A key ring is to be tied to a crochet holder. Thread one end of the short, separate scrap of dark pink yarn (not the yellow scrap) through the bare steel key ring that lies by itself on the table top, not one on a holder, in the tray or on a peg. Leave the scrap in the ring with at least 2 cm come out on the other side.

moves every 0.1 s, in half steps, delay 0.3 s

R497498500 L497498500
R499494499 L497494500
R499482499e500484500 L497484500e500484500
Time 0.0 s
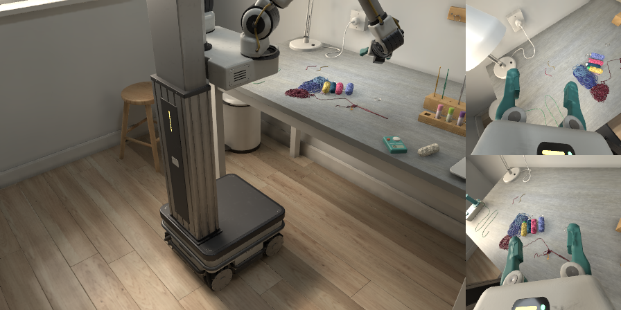C533 R622622591512551585598509480072e566536561 L552591688579559519494537407072e435544690

R499468499e501468499 L499468499e500468500
R497454500e500456500 L499454499e500456500
R497444500e494452503 L497444500e497458500
R497442500e494450503 L497444500e497458500
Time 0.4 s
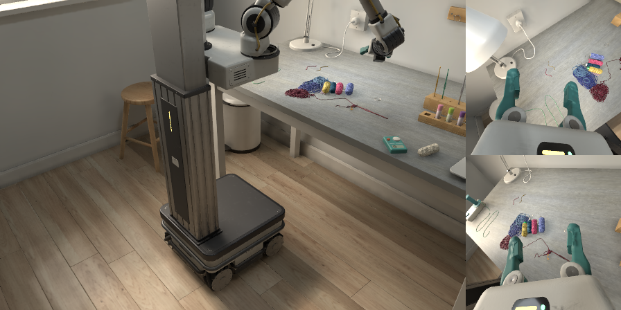C533 R622620591512551585598509480072e566535561 L552589688579559519494537407072e435544690

R497452500e499454501 L497452500e499456499
R497456500e501458499 L497456500e500456500
R499458499e501458499 L497458500e500456500
R499454499e500456500 L497454500e500456500
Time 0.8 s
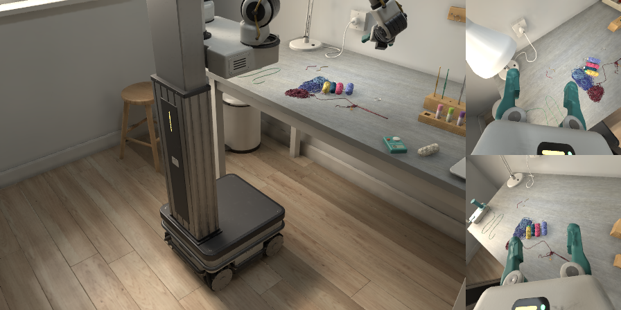C533 R622609591512551585598509480072e565526562 L552578688579559519494537407072e434535690

R497456500e500458500 L497454500e500456500
R497454500e500456500 L497456500e500456500
R497456500e501456499 L499456499e501456501
R499462499e504460499 L499462499e503454500
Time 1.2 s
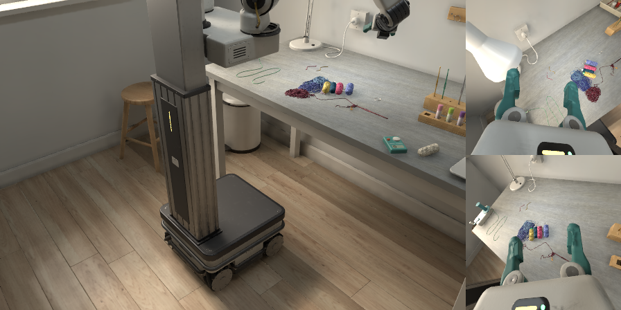C533 R622600591512551585598509480072e565517562 L552569688579559519494537407072e434526690

R499474499e509470497 L497474500e503462500
hold
R499496501
hold
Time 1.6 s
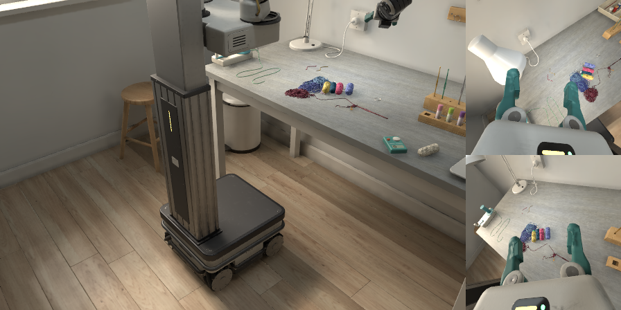C533 R622593591512551585598509480072e565508561 L552561688579559519494537407072e435517690

hold
hold
R500514503497502500500 L506520503497496503500
R506532509493504501500 L513546507493492504500
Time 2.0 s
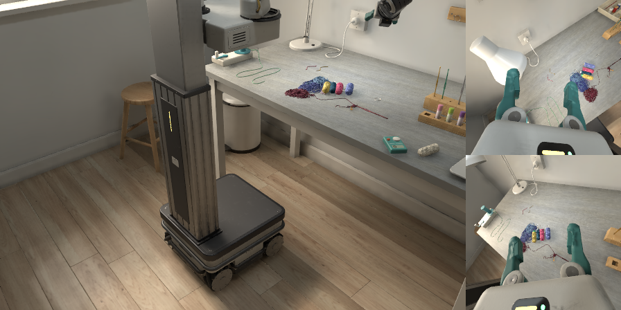C533 R622592591512551585598509480072e566506561 L552561688579559519494537407072e435514690

R513552516486506503500 L522578512490486507500
R517566520482508504500 L528598514487482510500
R517574523479508504500 L532610516486480511500
R515574521479508504500 L531610517484480513500
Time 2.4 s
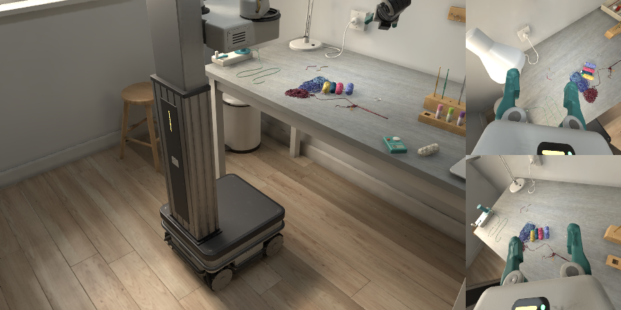C533 R623596592513554583597509478072e567507562 L553567689577561519497534406072e438513691

R512574521480510503500 L530610516484480513500e583564559
R514574520480510503500 L528610514486480511500e579576552
R514572520479510504500 L528612514487480513500e577580542
R515574521479510504500 L530614516486480514500
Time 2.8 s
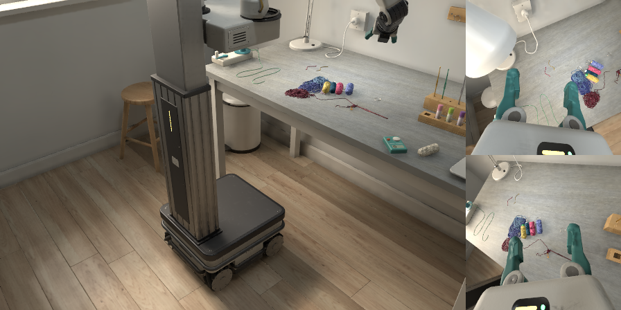C533 R627612597515565574596509472072e573513565 L561589693569569522507524403072e456518702

R515574521479510501500 L528612514484480513500
R515574521479510501500 L530612513486480511500
R515574521479510504500 L530612513486480511500
R517572520479510504500 L528612514484480513500
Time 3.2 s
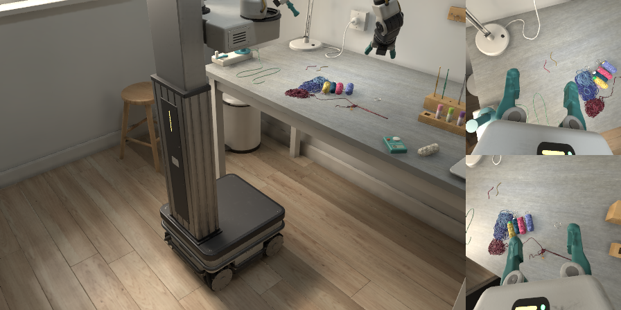C533 R631627601518575564593507465072e579520569 L567612696560577523519515403072e471533711

R517572520479510504500 L528612514484482513500
R514572520480508503500 L528610514486482511500
R513566519482508501500 L525598512487482510500
R510554516484508501500 L521582510489484508500
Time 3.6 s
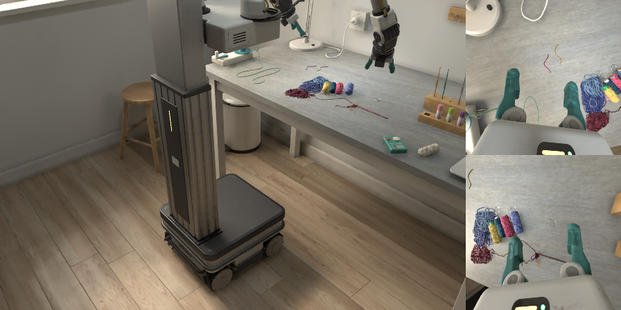C533 R634643605519584551591504458072e585530576 L574635699550584522531506405072e484549713

R507538513487506501500 L515560507493490507500
R504524507492504500500 L508540506496494504500
R501510504 L503520503499496501500
hold
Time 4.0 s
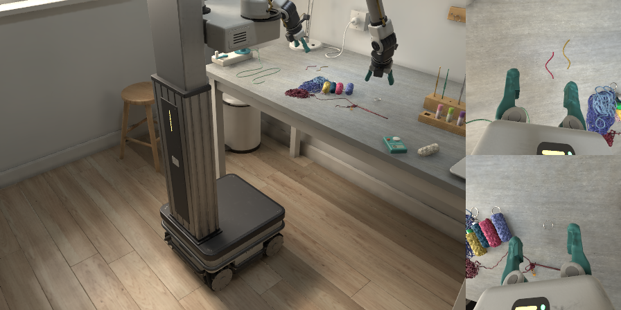C533 R637656609520589540588501453072e588540584 L580654702541589520542501409072e495562709

R497498500
hold
hold
hold
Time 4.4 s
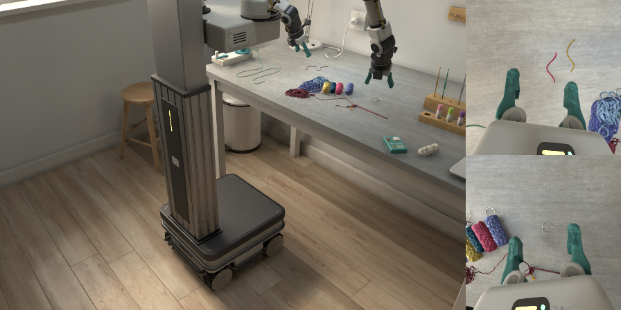C533 R638658610520590537588500452072e588543587 L581659702539590519544500410072e498566707

hold
hold
R496496499 L497496500
hold
R497496500
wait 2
R501508499500500500481 L504506501500496500481
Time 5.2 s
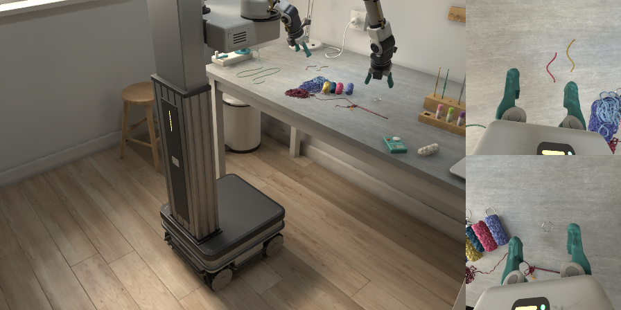C533 R638658610520590537588500452072e588543587 L581658702540590519544500410072e497566707

R506518500500500500460 L510518504500490500460
R513530502500502500460 L516530504500486500460
R518538504500502500460 L520538506500482500460
R517542506500502500460 L518542504500484500460
R513540504499500499468 L513538504500486500460
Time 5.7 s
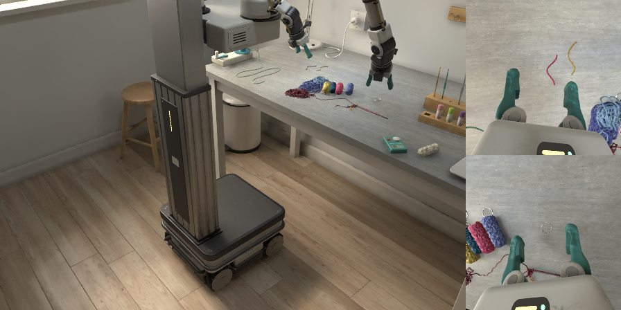C533 R639661610520590537588500452055e589545587 L582661703538590521547500412071e499568706

R506530500 L506530503
R500520500 L500520500
R497510500 L497510500
hold
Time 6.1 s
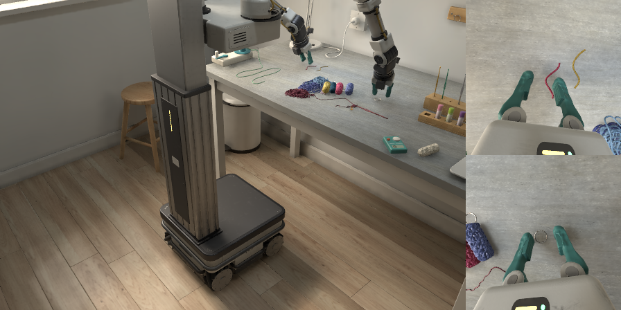C533 R642670611520591537588500452027e589555589 L586669704536590525557500418026e504575701

hold
hold
hold
hold
R497498500
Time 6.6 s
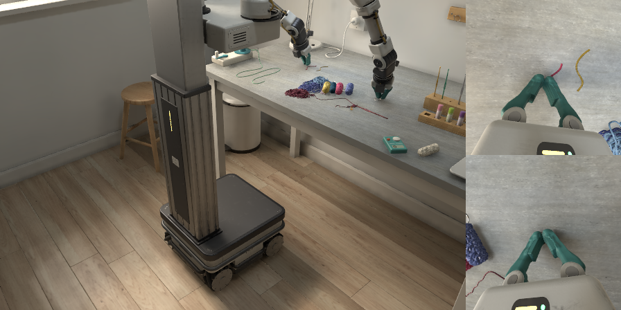C533 R642672611521591537588500452000e589558589 L586672704536590525557500418000e505577699

R497502500
R496506499
R497508497
R499508499
R497508500
R497498500
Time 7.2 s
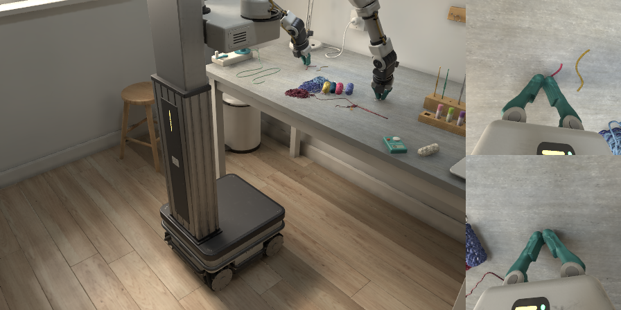C533 R642673611521591537588500452000e589559589 L586672704536590525557500418000e505577699

hold
hold
hold
hold
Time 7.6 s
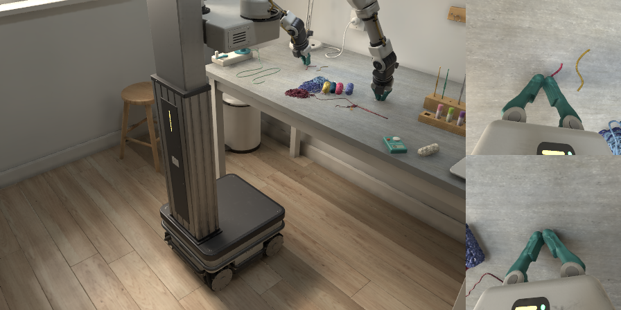C533 R642674610521591537588500452000e589560589 L586672704536590525557500418000e505577699

hold
R500500503 L497504500
R501502504501502501500 L497510500
R503502497 L499512499
R504502484500504500500 L499508499
R506502466499508499500 L494504491500502500500
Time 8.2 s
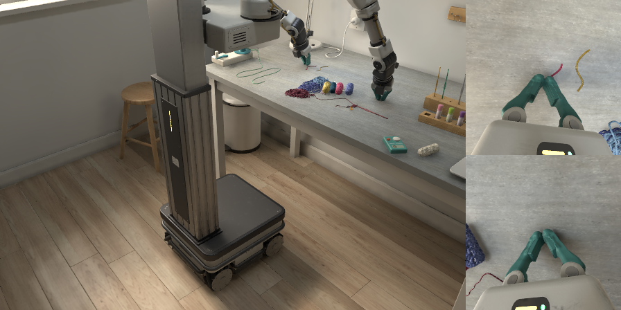C533 R642674611521591537588500452000e589560589 L586672704536590525557500418000e505577699

R508502453499512499500 L486502483500504500500
R506502446500512500500 L478502469500506500500
R506502446500512500500 L471502459499508501500
R508502445500512500500 L468502453499508501500
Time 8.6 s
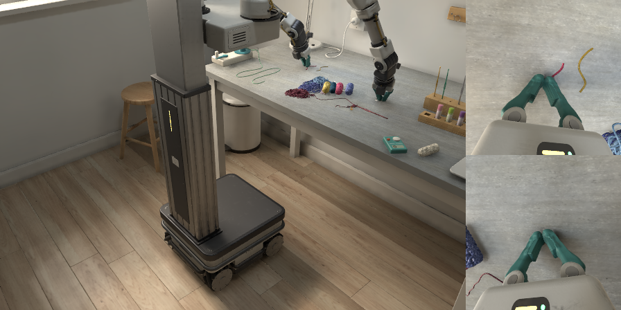C533 R643674608521591537586500449000e589561588 L586674704536590525556500417000e505578699

R508502448499512499500 L469502454500508503500
R508502448497512500500 L469502454500510503500
R508502448500512500500 L469502454499510504500
R506502446500512500500 L469502454497508503500
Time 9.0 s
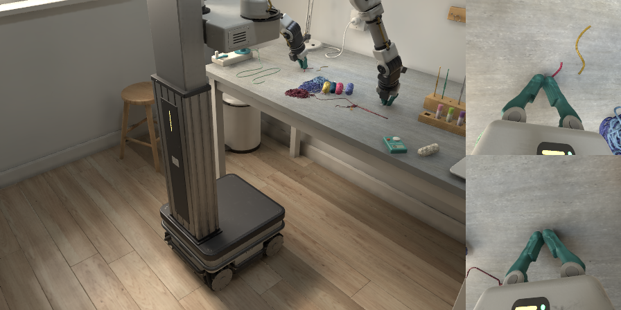C533 R645674599524590535582501442000e590561583 L581673697537590522552500415000e503577701

R506502449500510500500 L469502454499508501500
R506502449499510501500 L468502456499510501500
R506502452497512500500 L467502457499510504500
R506502449499512499500 L467504457499510504500
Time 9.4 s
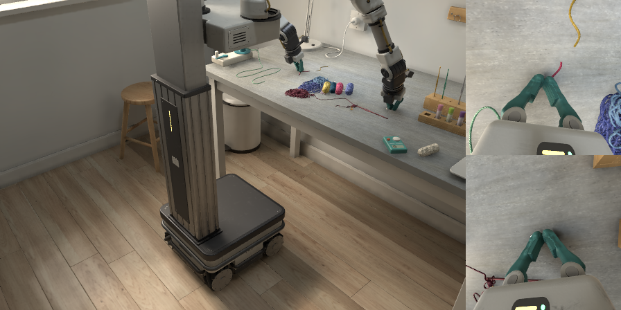C533 R647674589527590533577500436000e590561579 L576673688537591520547500412000e501576703

R506502449501512499500 L465502456500508503500
R505502445501510499500 L464502457500508503500
R502502448501510499500 L462502459500510503500
R496502450501512499500 L462504459499510501500
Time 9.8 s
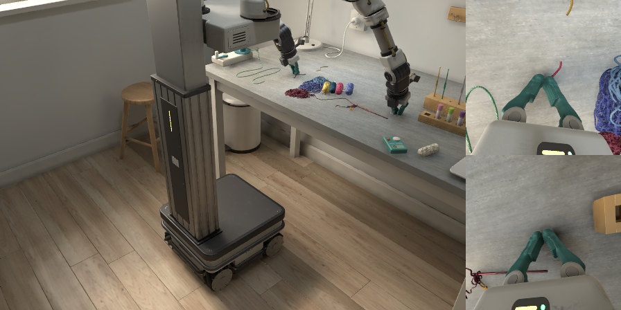C533 R649674579530590531571500430000e590562575 L570674680537591517541500409000e499576704

R486502455500512500500 L461504460499508501500
R475504454497510500500 L461502460499508504500
R469504460497508503500e495486469 L461502460499510504500
R461502466499508501500e496482467 L462504459500510503500
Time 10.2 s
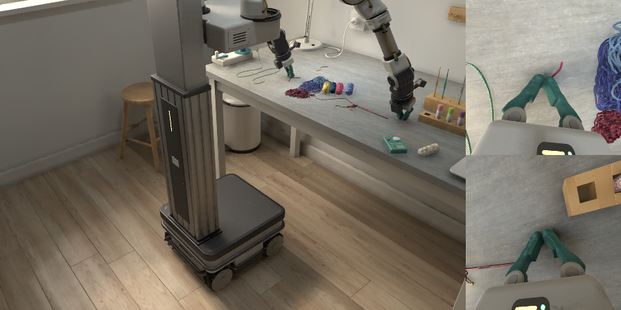C533 R649674569533590530566501425000e589563570 L563674672537592514536500407000e497577704

R455502468499508501500e495480466 L462502459499510501500
R452502477497506503500e495480472 L459502461499510501500
R449502485499504504500e495482474 L458504463500508503500
R446502494e493482476 L458504463501508501500e500508497
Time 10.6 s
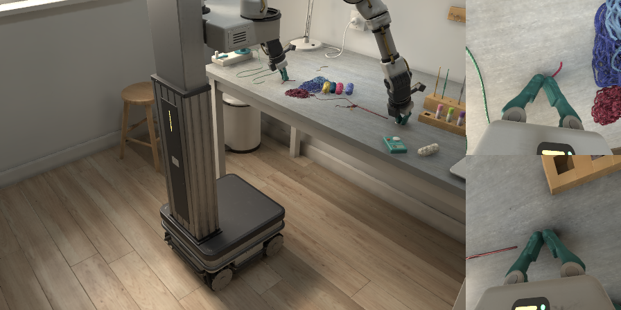C533 R644674561534590527561500421000e589560563 L556674664537592511530500405000e496577705

R448502501 L458502463500510500500e494512497
R446502505499498501500 L457502464499510501500e490514498
R445502506499498504500 L457504464499508501500
R446502508499498504500 L458504466500508500500
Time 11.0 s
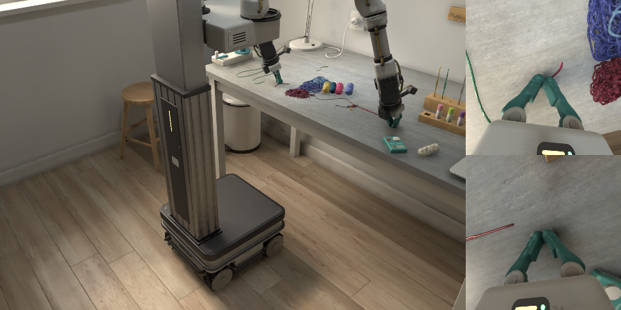C533 R636674557534591524558500419000e587555558 L548674656537592509524500403000e496579705

R446502511 L458502466500508500500
R448502509499498504500e501488507 L459502467501510501500
R445504509e507490521 L462504470501508501500
R448502509e512498535 L468504476499506501500
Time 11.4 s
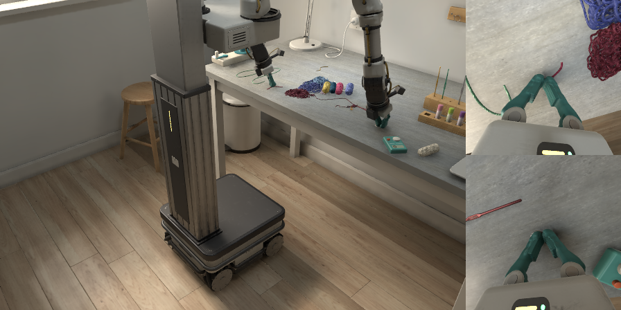C533 R625674558533591524558500419000e586552553 L541674649538592507518500402000e494581704

R448502509500498503500e514500543 L476502481499504501500
R448502509e512504541
R448502509499498501500e511506540 L493504496
R449502508499498501500e509506541
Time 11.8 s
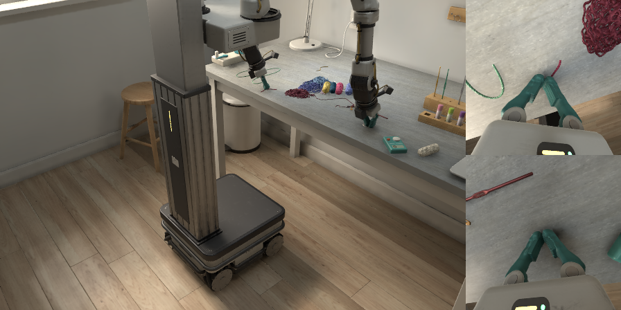C533 R616674559532592523559500419000e587549556 L534674644538593505513500401000e493583704

R450502509e509510547
R448502512500498503500e508512545
R449502514e507518547
R450502512500496500500e505520548
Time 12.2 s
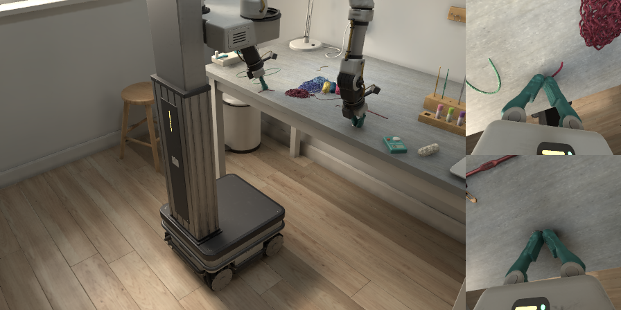C533 R606674560531592523560500420000e589549564 L533674642537593504512500401000e494584703

R453502512e504524552
R462502512e502520545
R470500510e500520537
R483494505e500504528
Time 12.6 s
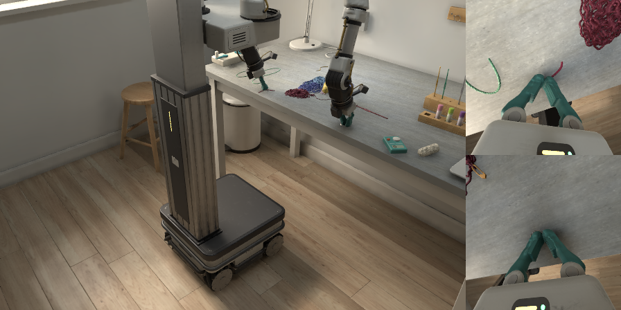C533 R596674562530593523561500421000e590552574 L533674642537593504512500401000e494584703

R490484504499498501532e497498525
R496478513497498503500e495488541
R496478521497500506500e492486552
R497484517e494490540
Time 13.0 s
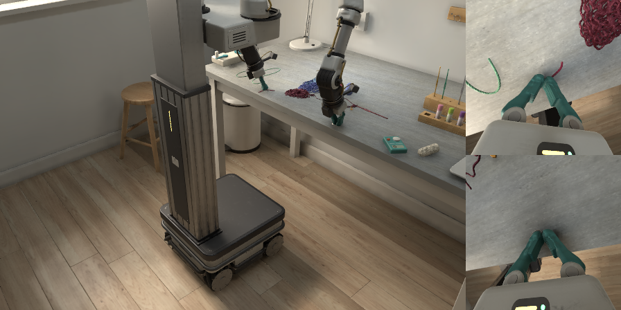C533 R590674564530593523562500421000e590555582 L533674642537593504512500401000e494583703

R497494508499500501500e497496517
hold
hold
hold
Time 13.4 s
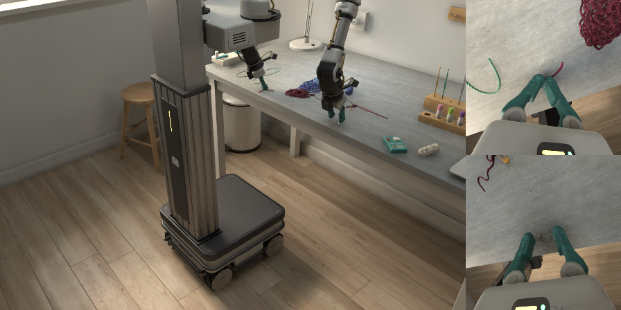C533 R589670567527594522562500422038e589552590 L533674642537593504512500401000e494584703

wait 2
R506500506500500500486 L489502494
R514502511500500500469e496506521 L482502490
R521506516e493512535 L475504483
R522510514e491518539 L472504480
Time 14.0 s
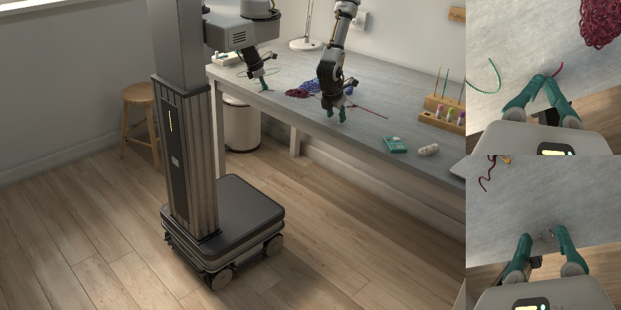C533 R589670567527594522562500422038e589552590 L533674642537593504512500401000e494583703

R515512510e493522530 L472502480
R504514504e494522520 L479502484
R500512500e494522517 L486494491
R499508499e494518517 L493486496500500500517
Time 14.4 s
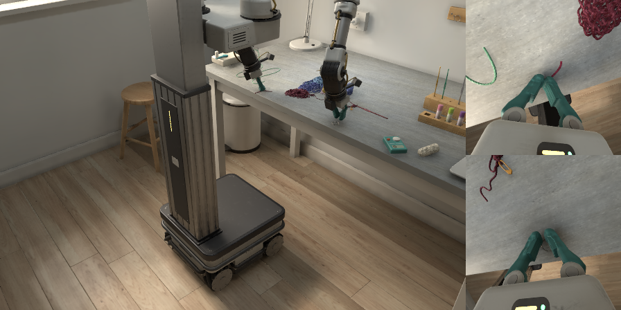C533 R593671569527594522562500422004e588554596 L529674640537593504512500401000e493585703

L496484496501494499500
R497502500 L493488493501488496520
R492502494 L487492487501478493500
R486502491e497514506 L486496486501474493500
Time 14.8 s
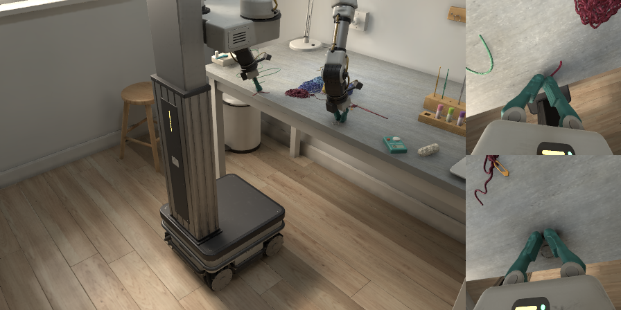C533 R594674570527594522562500422004e586558599 L526672637537593504512500401000e493586702

R486502491e496514510 L490498490501482496500e519512485
Le551480486
R494502497 Le567462485
R494502497 L499498499500498500504e562464481
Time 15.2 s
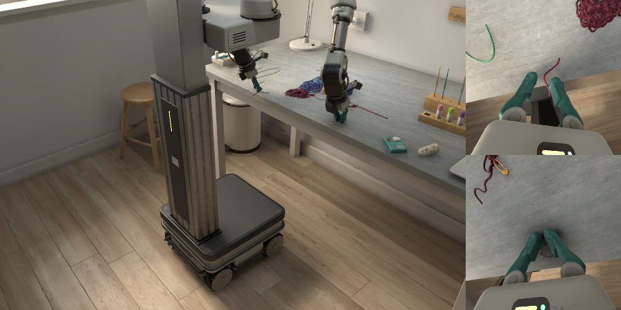C533 R594674569527594522562500422004e586560600 L525671636540591510525500403020e491591700

R486502491 L493498493501488499500e538490479
R479502484e497516506 L487496487501478496500e513518479
R480502486 L487498490501482496500e510516482
Le527492482
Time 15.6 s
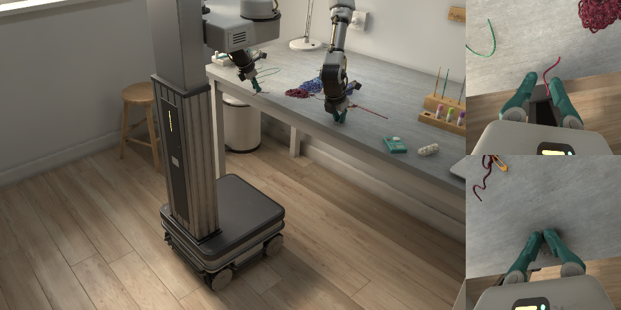C533 R593674569527594522562500422004e586560601 L524671635540591512528500404020e502585698

R493502496 L499500499501498499503e536480482
R486502491e497510503 L494498494501490499500e513504485
R479502484e496518507 L489496489501480496500e492528489
R476502484 L486496489503478494500e492530489
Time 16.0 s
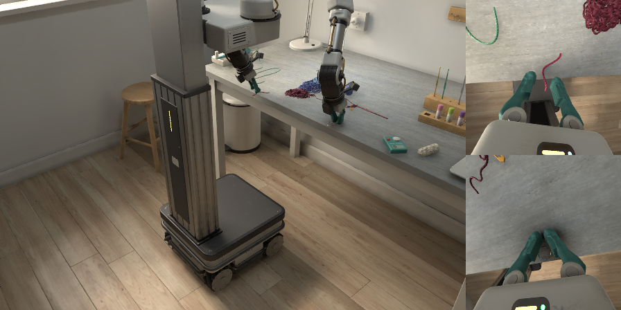C533 R591674567527594522562500422004e585562602 L523670634540590517538500408024e506587694

R479502487 L489498491503484494500e503518483
R485502490 Le506506489
R487502490 L497500497500498500500
R490502493
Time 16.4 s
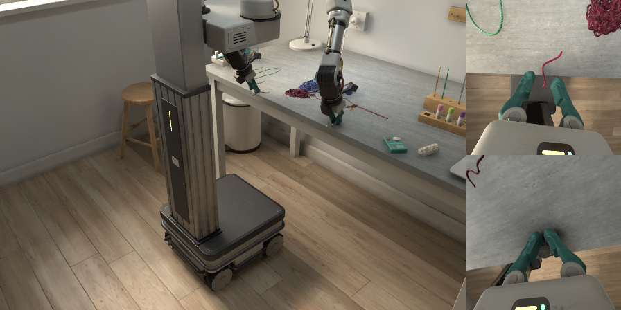C533 R589674565527594522562500422004e585564602 L521670632540589522548500412027e507590691

hold
hold
hold
hold
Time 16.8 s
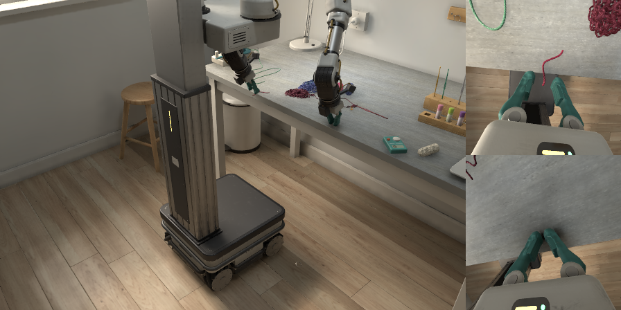C533 R587674564527594522562500422004e585565602 L521670631540588524551500414027e508590689

hold
hold
hold
hold
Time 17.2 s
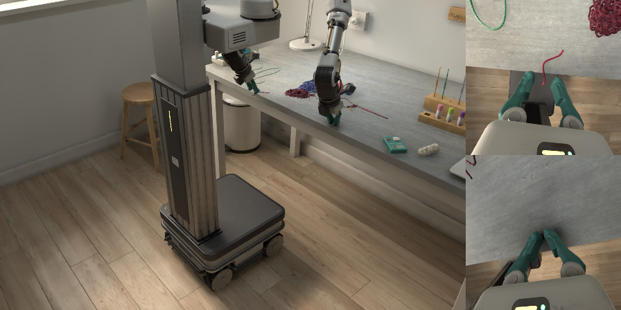C533 R587674564527594522562500422004e585565602 L521670631540588524551500414027e508590689

hold
R496490499 L504494507
R496476499500502500500 L511488517
R499466493501508499500 L521480538500498500500
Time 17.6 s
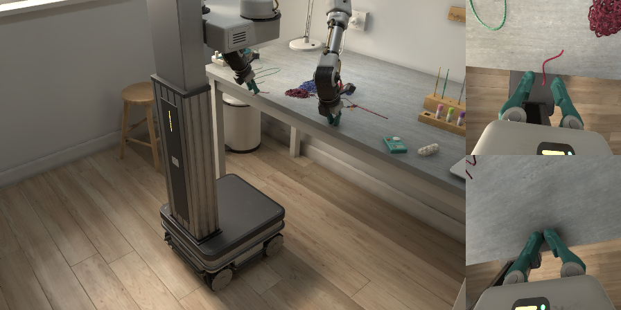C533 R587674564527594522562500422004e585565602 L521670631540588524551500414027e508590689

R496468484501516499504 L529478558499496501500
R496478473500528497500 L532476578497494503500
R498488466500534497505 L532478589497492503500
R498494463500538494500 L526476598497490503500
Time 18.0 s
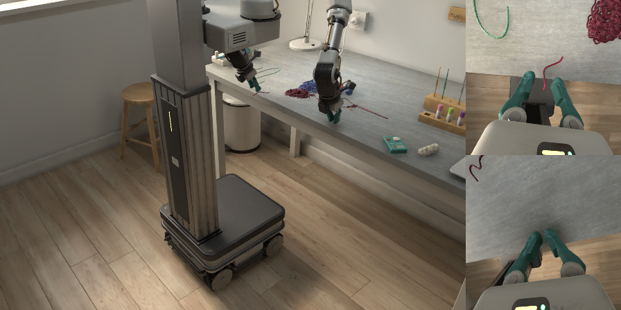C533 R587670563528594521560500420004e585562602 L523668635540588524551500414027e507587693

R496494462500538494500 L520472603499488504500e457416548
R495494463501540496500 L509468606500486503500e453416540
R498494463501540496504 L503466609499486501500
R498494463500538494500 L496466610499486501500
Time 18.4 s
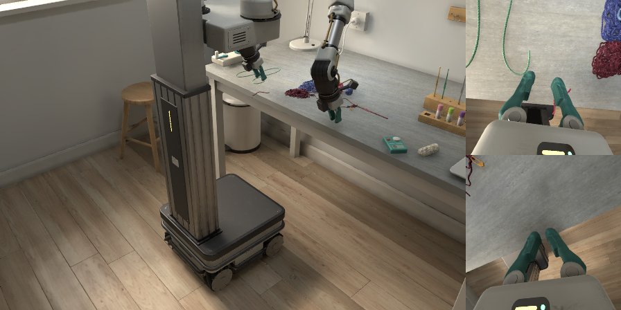C533 R587667557534593515542499409008e587560598 L530664653537590524555499417027e500573704

R498492463500538494500 L490466607497484503500
R495494463501540496500 L475464606497480503500
R493496465501538496504e506490469 L459464599497478503500
R490498465500538494500e506490469 L440464590499474501500
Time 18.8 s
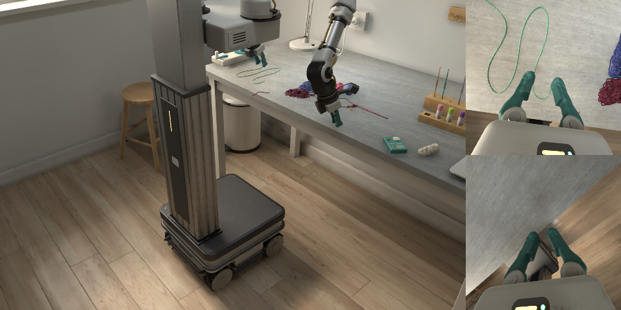C533 R586666549540592505515499401012e589559592 L531657674533591526563499422027e489555712

R489500466499538496500 L427468580497472503500
R486500469500540497500 L417468575497470503500
R485502470499538499505 L414470573497472503500
R482504473499538499500 L412470570497472503500
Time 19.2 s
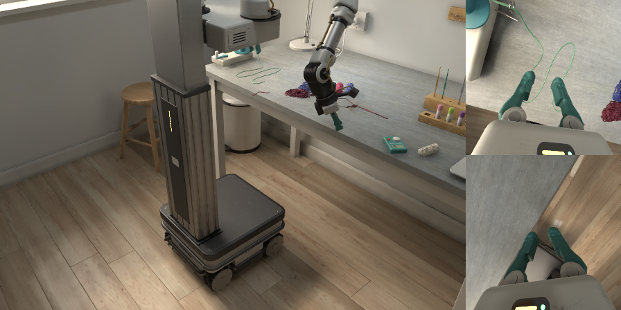C533 R585666542543590495488500401016e590557586 L523650695527592529574499433027e474540713

R482506473499540499503 L410472568497470503500
R479506473500540500500 L406474561497470503500
R479506473500540500503 L402480554497468503500
R478506474499538499500e500498475 L399486546499464501500
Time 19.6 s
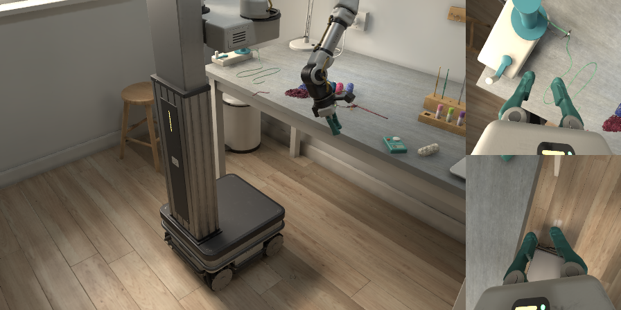C533 R583666536541590483461500408021e590557582 L506644710519593531586499449027e459528709

R478508474497538500500 L395492538499460501500
R478508474499538501500 L394498531501460501500
R478508474500540500505 L392502527501460501500
R478508474499540499500 L389504524500460500500
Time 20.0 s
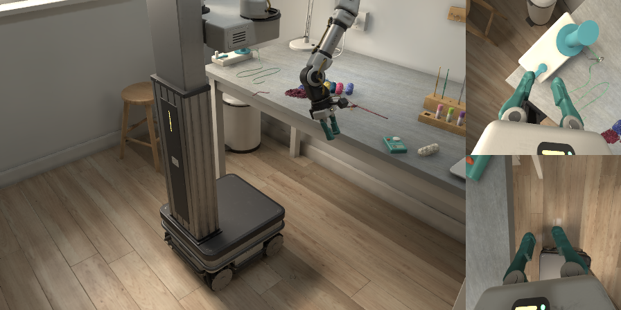C533 R579668531535589472437500422027e590557577 L487640721511594533596499470027e449519702

R476508476499540499503 L389502521500460500500
R476508476500538500500 L391504514500460500500
R478508474500538500500 L390508504500458503500
R480506477499534501500e497498480 L391512489501460501500e479504487
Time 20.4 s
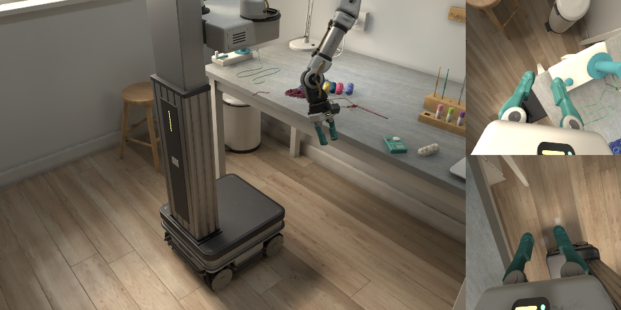C533 R574670525526589463418500442032e590557573 L465640727501594534600499498027e439518696

R485504481497528500503e497498483 L391516478501462501500e451514470
R487504487499522499500e499500487 L393518465501462501500e433522457
R492502491500514500500 L396522454503464503500e434524453
R496500496500508500500 L397522449503464503500e444524454
